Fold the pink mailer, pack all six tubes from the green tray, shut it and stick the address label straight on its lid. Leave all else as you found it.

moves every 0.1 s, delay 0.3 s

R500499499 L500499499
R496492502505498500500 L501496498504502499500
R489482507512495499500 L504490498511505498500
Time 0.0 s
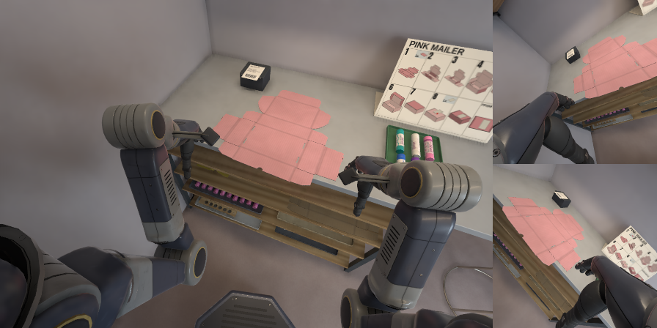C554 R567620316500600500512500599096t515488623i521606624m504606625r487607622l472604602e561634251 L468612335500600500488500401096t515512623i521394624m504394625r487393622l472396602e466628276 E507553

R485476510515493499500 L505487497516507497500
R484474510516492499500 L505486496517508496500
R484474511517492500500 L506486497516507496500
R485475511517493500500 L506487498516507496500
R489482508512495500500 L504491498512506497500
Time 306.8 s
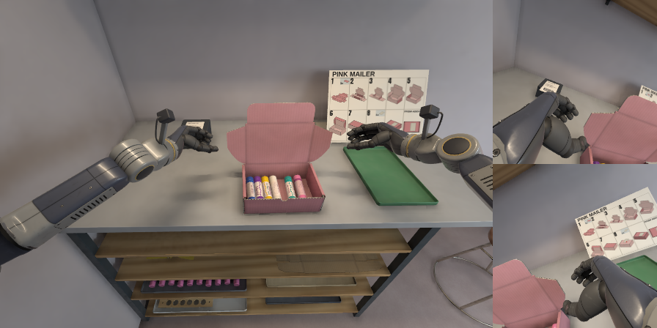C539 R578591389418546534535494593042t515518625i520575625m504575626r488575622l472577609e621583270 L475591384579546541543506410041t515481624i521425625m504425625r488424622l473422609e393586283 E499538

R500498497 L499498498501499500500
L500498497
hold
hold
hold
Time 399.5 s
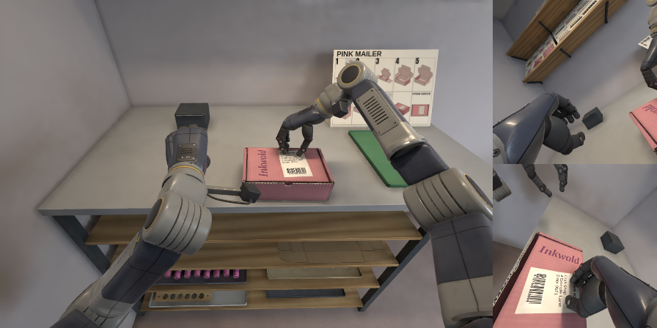C539 R534595379496600494405498532024t515528624i521566625m504566626r487567621l472569609e583572310 L476575350491564576508577436026t515474624i521433625m504433625r487432621l473430609e432621286 E499538

R501505500499505499500m499510503
R500505500499504499500
R500505500499503499500
Rm499508502
hold
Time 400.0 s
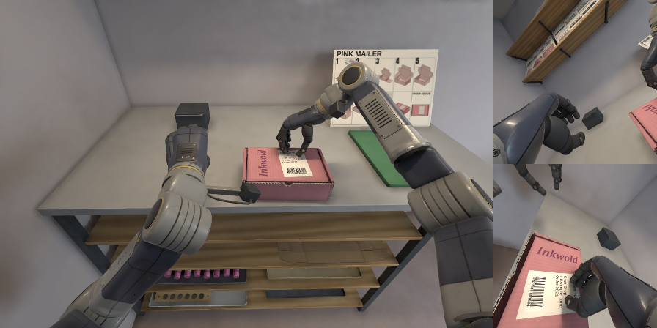C539 R534595379496600494408499539024t515528624i521566625m504567626r487567621l472569609e585573309 L476575350491564576508577436026t515474624i521433625m504433625r487432621l473430609e432621285 E499538

R501504500m500507502
R501503500
R501498500m500506502
R500493500
R499493499m499502501
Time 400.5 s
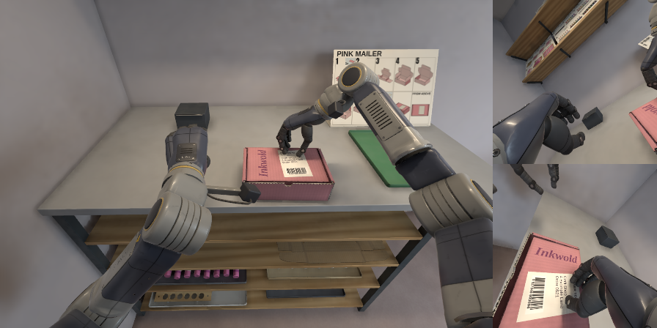C539 R534595379496600493409499542025t515528624i521566625m504568626r487567621l472569609e586573308 L476575350491564576508577436026t515474624i521433625m504433625r487432621l473430609e432621285 E499538

Rm500495498
Rm500493498
hold
Rm500497499
hold
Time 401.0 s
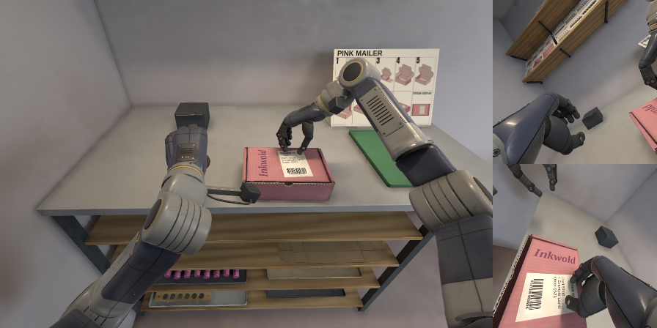C539 R534593379496600493409500542026t515528624i521566625m504570627r487567621l472569609e585572308 L476575350491564576508576436026t515474624i521433625m504433625r487432621l473430609e432621285 E499538

R500498496500503500500t500491500i500508500m500508499r500509500l500508500
R500496490502509500500t500483500i500517500m500517500r500516500l500515500
R500496486503514500500t500479500i500520500m500521500r500515501l500520500e523509486
R499496484503516501500r500514500
R499498484503517501500
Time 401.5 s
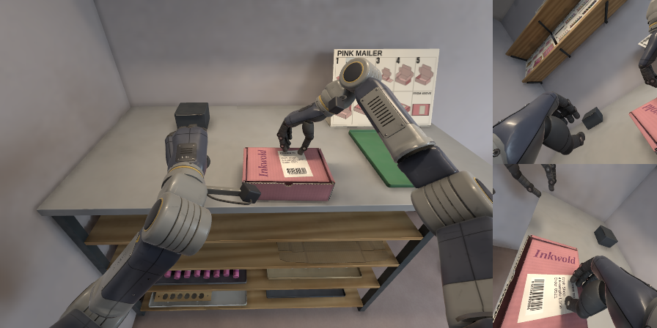C540 R534592378496600493411500545032t515524624i521570625m504570625r487571622l472573609e586572308 L476575350491564576508576436026t515474624i521433625m504433625r487432621l473430609e432621285 E499538

R499499484503517501500i500502500
R499499488502516501500
R499500494501516500500
R498502498501517500500
R499502499500517500500
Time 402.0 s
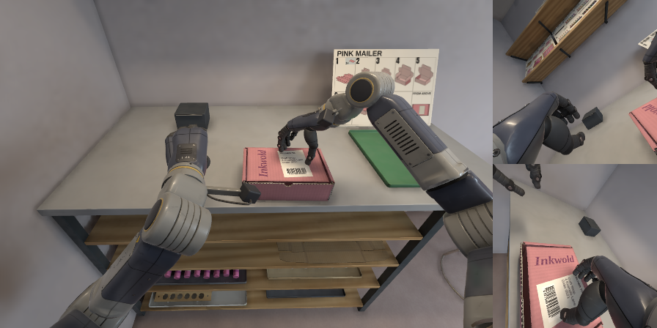C539 R534591370494600501429495570068t515505624i521588625m504588625r487588622l472590609e598578300 L476575350491564576508576436026t515474624i521433625m504433625r487432621l473430609e432621285 E499538

R499501499500517500500e502496499
R499502499500517500500
R499503500500515500500
R499504499500511500500
R499504499500507500500
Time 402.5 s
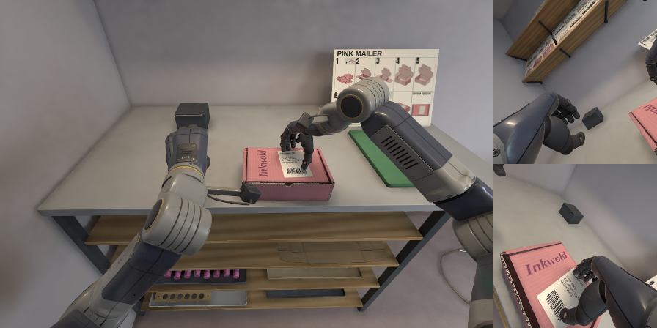C539 R534593370495600504456494589068t515505624i521588625m504588625r487589622l472590609e601578298 L476575350491564576508576436026t515474624i521433625m504433625r487432621l473430609e432622285 E499538

R500506499
R500507499e500501500
R500507499e501501499
R500506499
hold
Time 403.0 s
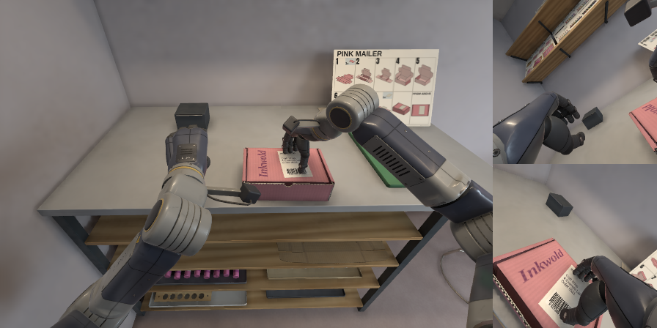C539 R533596370495600504469494595068t515505624i521588625m504588625r487589622l472590609e600578298 L476575350491564576508576436026t515474624i521433625m504433625r487432621l473430609e432622285 E499538

Rt501500500
hold
hold
R500505499501502500500t501501501
R500505499501503500500
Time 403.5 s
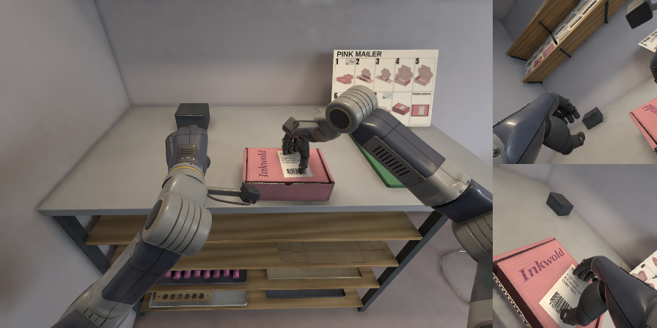C539 R534596370495600504469495595068t514505624i521588625m504588625r487589622l472590609e601578298 L476575350491564576508577436026t515474624i521433625m504433625r487432621l473430609e432622285 E499538

R499505499500504500500
R499506499500504500500
R499506499501504500500t503501500
R499506498501504500500
R499506498501504500500t505502500
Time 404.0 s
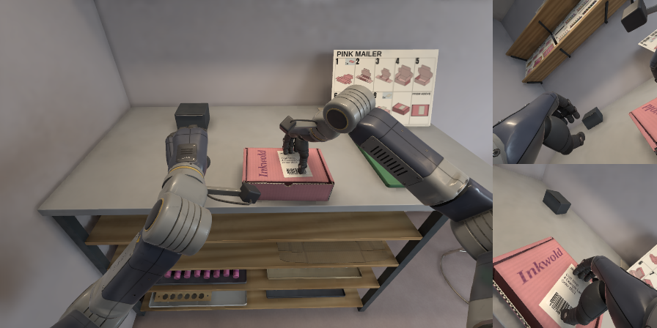C539 R533596370495600504474495596068t513505624i521588625m504588625r487589622l472590609e600577299 L476575350491564576508577436026t515474624i521433625m504433625r487432621l473430609e432622285 E499538

R498505499501504500500m500499500
R498505499t506501501
Rt507502501
hold
Rt508502501
